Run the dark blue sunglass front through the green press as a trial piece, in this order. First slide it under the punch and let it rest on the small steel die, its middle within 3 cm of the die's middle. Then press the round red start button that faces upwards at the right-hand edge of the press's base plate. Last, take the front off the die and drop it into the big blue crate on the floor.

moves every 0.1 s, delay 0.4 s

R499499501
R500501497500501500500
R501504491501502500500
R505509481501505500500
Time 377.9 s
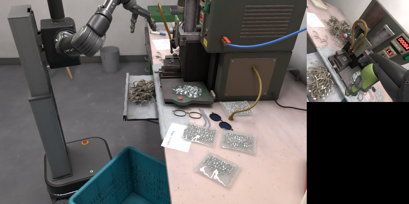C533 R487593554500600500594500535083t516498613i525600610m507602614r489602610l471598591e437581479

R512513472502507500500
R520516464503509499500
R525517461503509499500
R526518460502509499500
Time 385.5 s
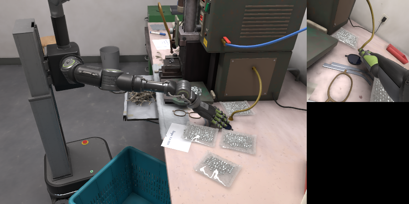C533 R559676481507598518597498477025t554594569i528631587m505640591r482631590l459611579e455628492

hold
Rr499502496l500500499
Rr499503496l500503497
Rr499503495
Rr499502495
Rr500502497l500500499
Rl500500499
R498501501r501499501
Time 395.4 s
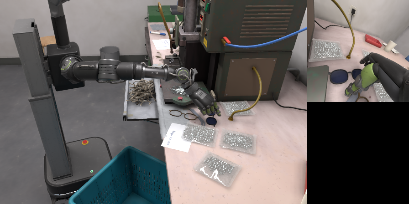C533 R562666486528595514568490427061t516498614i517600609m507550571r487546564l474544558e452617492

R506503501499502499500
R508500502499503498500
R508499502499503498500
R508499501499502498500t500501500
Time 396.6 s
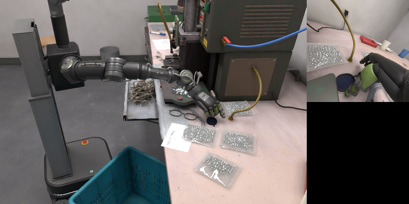C533 R570670487537593507558483420063t516496613i517600609m507550571r487546564l474544558e459621502

hold
Rt501503501
R499499500
R498495501
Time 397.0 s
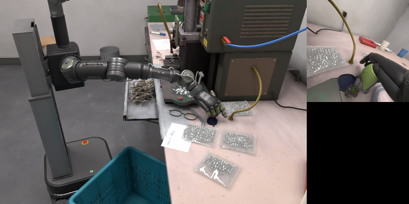C533 R571670488539592507556482419061t516497612i517600609m507550571r487546564l474544558e460622504

R495491500500500501500t500503501
R492487498501498502500t500500501
R489488494503497503500t499498500
R489493491504496505500
R489496489504496506500
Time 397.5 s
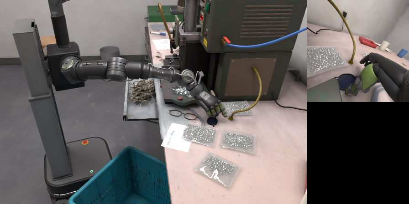C533 R570668488538592507557482420058t517500614i517600609m507550571r487546564l474544558e459621503

R489496489503496506500
R490496490503496505500
R491497492503497504500
R494497495502498503500
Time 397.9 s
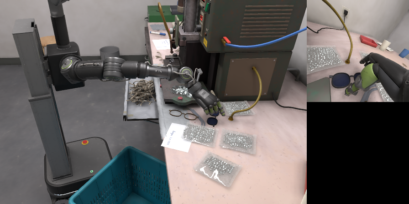C533 R566665485532594513561490422060t516498614i517600609m507550571r487546564l474544558e456619498

R497498498501499501500
hold
hold
hold
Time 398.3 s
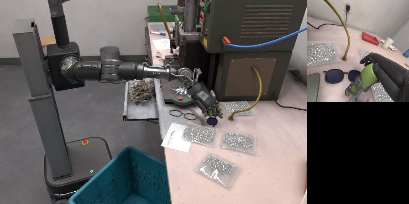C533 R563664481526595518565497424060t516498613i517600609m507550571r487546564l474544558e455619495

R501499504499502498500
R503499507498503497500
R505500510497505496500
R506500511497506494500
R507501512497507494500
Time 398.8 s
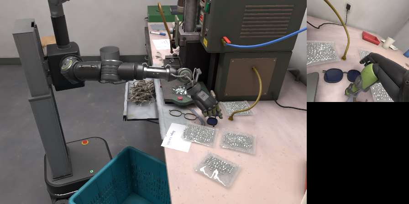C533 R563665481526595518565497424060t516498613i517600609m507550571r487546564l474544558e455619495

R507501511498506494500
R505505509498504495500
R503509506499503497500
R503509502499503498500
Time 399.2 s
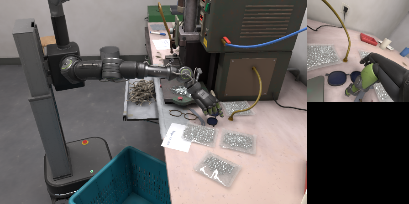C533 R566665485534593512559489420060t516498613i517600609m507550571r487546564l474544558e456618499

R505506500499503497500
R506502499500504496500
R507499499500505496500
R507498500499506495500
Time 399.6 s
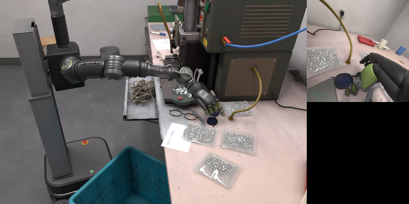C533 R569668488539592508553485417060t516498613i517600609m507550571r487546564l474544558e458619502

R505498500499506494500
R504498500499505495500
R503497500499504496500
hold
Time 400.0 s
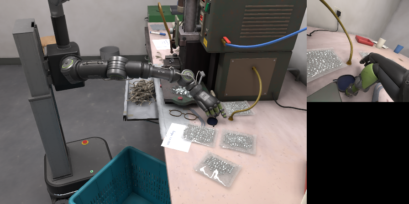C533 R572669487544589505547481414060t516498613i517600609m507550571r487546564l474544558e461622506

hold
R499499501500500499500
hold
hold
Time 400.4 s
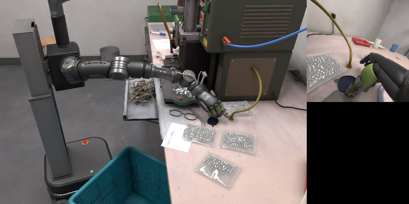C533 R574669487550586501539478411061t516498613i517600609m507550571r487546564l474544558e462624509

R496493501
R494489501500499501500
R491488499501498503500e493492487
R488492496502496505500t500503500i499498501
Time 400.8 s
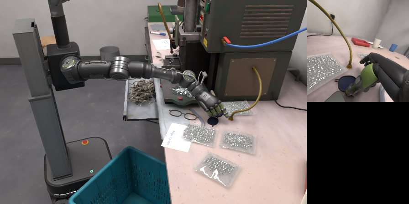C533 R574669487551586501539477411061t516498613i517600609m507550571r487546564l474544558e462624509

R488495493502494506500t500508500i499493502
R489497493503493507500t500511496i499490498
R490498493503492507500t501511492i501491495
R490499492503493507500t502512486i502490488
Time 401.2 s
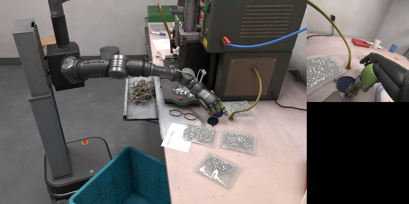C533 R572665487549587502542479411060t516498613i517600609m507550571r487546564l474544558e459620504

R490499492503493507500t502511491i502493494
R490499492502493507500t500511498i501490499m500500498r500500498l500500498
R491499494502494506500t500501497i500499496m499500500r500500499l500500499
R493499496502496504500t500501499i500498499
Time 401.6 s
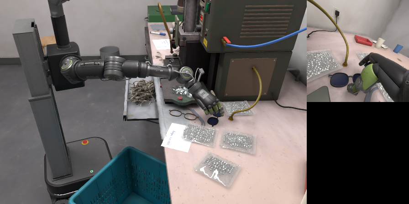C533 R567665484539591510552487416041t517511609i517588607m507550571r487546564l474544558e456619498

R496498498501498502500t501510496i501491497m500500498r500501498l500500499
Rt500499497i500502497m501500500r500500501l500500501
Rt500503499i500497498m500500499r501500500l501500500
Rt500494498i500506498m500500502r500500502l500500501
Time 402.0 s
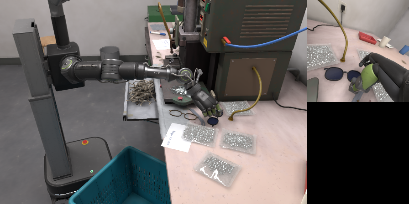C533 R564665481529594517560495421028t518520602i519580601m506550570r487546563l474544557e455619495

R499500501m500500501r500500501
R501503500500499501500
R504507499500497501500
R506511498500496501500t500499500
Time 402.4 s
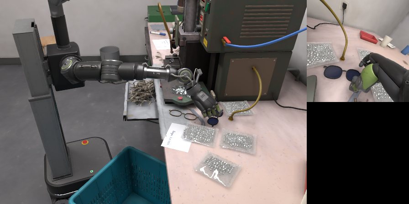C533 R563665480528594518561497421024t518523599i519578598m506550570r488546563l474544557e455619495

R506513498500495502500
R504513498499496501500
R502511499499497500500
R501509500500499500500
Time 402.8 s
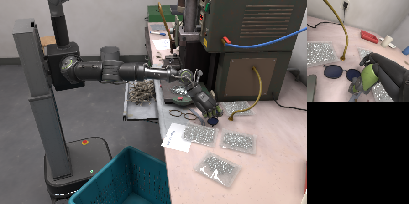C533 R565667480526595518564497423030t518519598i519581598m506550571r488546564l474544558e457622498

R500507500
hold
hold
hold
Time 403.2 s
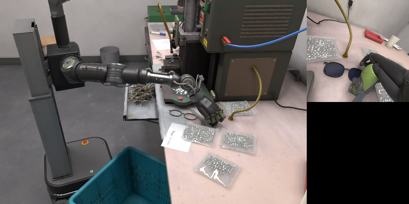C533 R566673479524595519568498426030t518519598i519581598m507550571r488546564l474544558e460627501

hold
hold
R498500501
R498503501
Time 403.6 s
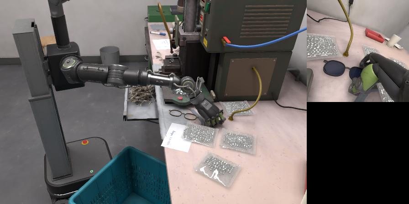C533 R567675479524595519567498426030t518519598i519581598m507550571r488546564l474544558e460628502

R499504501
R499505500
R499505501
R499499501i500501500
hold
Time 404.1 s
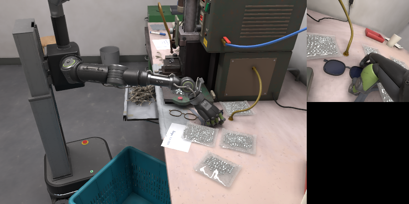C533 R567676479524595519567498426030t518519598i519581598m507550571r488546564l474544558e460628501

Rt500499501
hold
hold
Rt500499500
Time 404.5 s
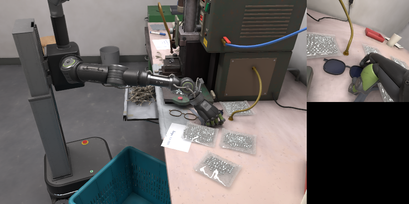C533 R567676479524595520567499426030t519519598i519582598m507550571r488546564l474544558e460628501

Rt500501500i500499500
Rt500505499i500495500
hold
R499499500i501495500
Rt500503500i501495500
Rt500499500i500499500
Rt500504499i500495499m500500498r500500498l500500499
R499500501t501509497i501492497m500500497l501500498
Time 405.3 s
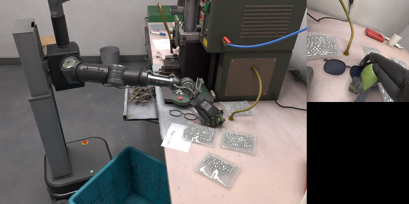C533 R567676479524595519567498426025t519523597i519578598m507550571r488546564l474544558e460628501

R498501501t501511497i501490497r500500497
Rt501512496i502489497m500500497l501500498
Rr500500498l500500498
R499501500m500500497r500500498l500500498
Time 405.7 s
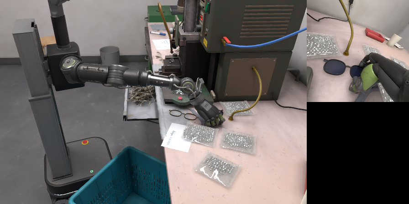C533 R567676479524595519567498426024t519523598i520577598m507550570r488546563l474544557e460629502

Rr500500498l500500498
hold
Rm500500498r500500498l500500498
hold
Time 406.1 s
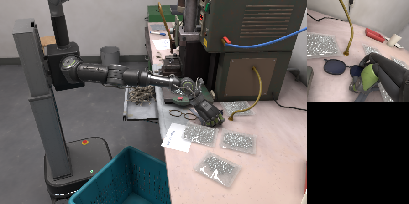C533 R567676479524595519567498426024t519523598i520577598m507550566r488546560l475544555e460628501

hold
R498497501m500500498r500500498l500501499
R497492501
R495484499501498499500
R491477497502497498500
R486471495503496497500
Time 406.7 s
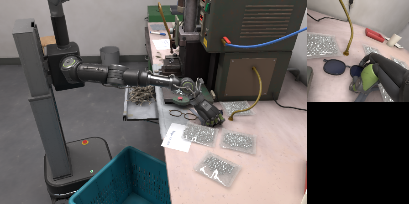C533 R566676479524595519567498426024t519523598i520577598m507550563r488546557l474544552e460628501

R484468495503495496500
R486472496503495496500
R489480498503496498500
R494489499
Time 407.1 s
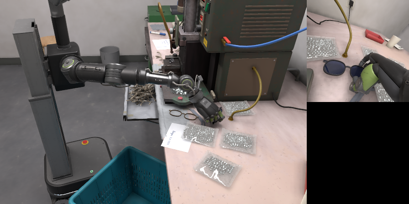C533 R564669478525594522569499428024t518523598i520577598m507550562r488546556l474545551e455622494

hold
hold
hold
R494497504500499499500
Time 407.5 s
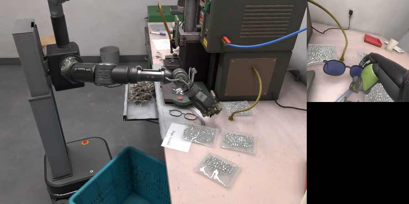C533 R559659477527592527574499432024t518523598i520577598m507550562r488546556l474545551e449619487

R487494508
R476490513499498500500
R467488518499496501500t503512496r500501499e473509473
R461486522499495502500e471522472
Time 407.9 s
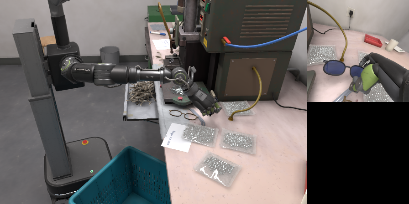C533 R559659477527592528574498433024t518523598i520577598m507550562r488546556l474545551e448619486

R458485526499494502500e475533476
R459483529499494501500
R460484531499495501500
R464484535500495502500
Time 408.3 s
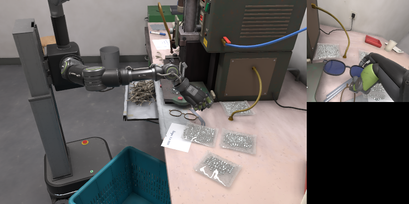C533 R547654484525593528577498436024t519523598i520577598m507550562r488547556l474545551e437623476

R469486539500494502500
R475488543499494502500
R480490547499495502500
R486491551499495502500
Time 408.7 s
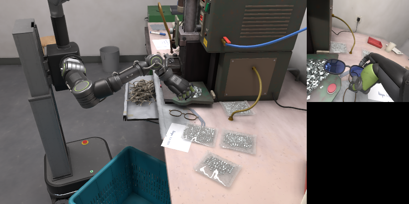C533 R530648497523593528581498442024t520523598i520577598m507550562r488547556l474545551e430635470

R492493551499495502500e513475509
R498494553499495501500
R502496553500496501500
R504494550500496501500
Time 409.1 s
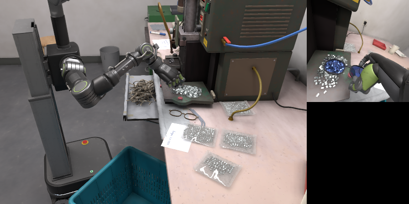C533 R522643515519594529585498448024t520523598i520577598m507550562r488547556l474545551e432630471

R503496544500497501500
R503497533500498500500
R502497521
R500498510501499500500
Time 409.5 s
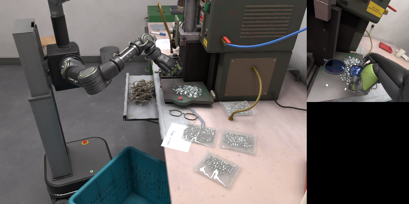C533 R522641537516595528588499453024t520523598i520577598m507550562r488547556l474545551e439618479

hold
hold
hold
hold
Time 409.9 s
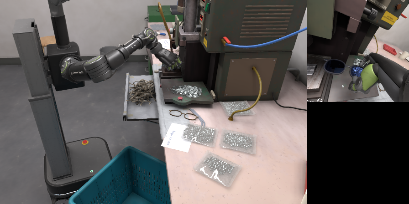C533 R523641547515595529589500455024t520523598i520577598m507550562r488547556l474545551e443612485

R500499506
R500499513500499500500
R500500522
R501501529500499499500
R501501532500499499500
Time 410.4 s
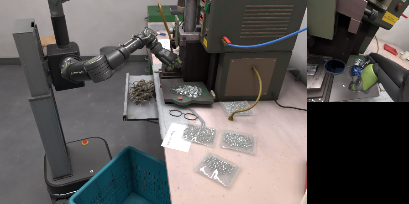C533 R523640547515594529590500455024t520523598i520577598m507550562r488547556l474545551e443612485

R501500532500499500500
R501500531500499500500
R501501529500498500500
R500504521
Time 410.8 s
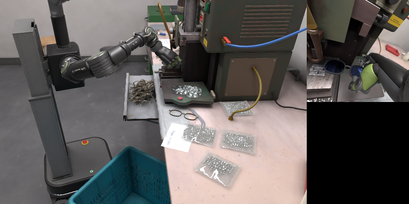C533 R524641557515594529590499457024t520523598i520577598m507550562r488547556l474545551e447607492

R499507512
R499508505
R499506502
R499503501
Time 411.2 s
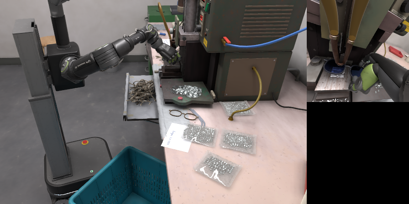C533 R524642569514595529591500459024t520523598i520577598m507550562r488547556l474545551e450604501

hold
hold
Rt500509497i500492498r500501500
R500500500t500503499i500497500
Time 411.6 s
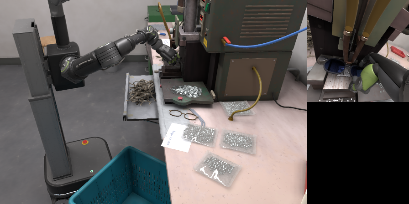C533 R524645571514594530591500459024t520523598i520577598m507550562r488547556l474545551e451604501

R500501500t500499500i500501500r500499500
Rt500498500r500499500
Rt500497500i500503499
Rt500495501i500505500m500500502r500500502l500500501
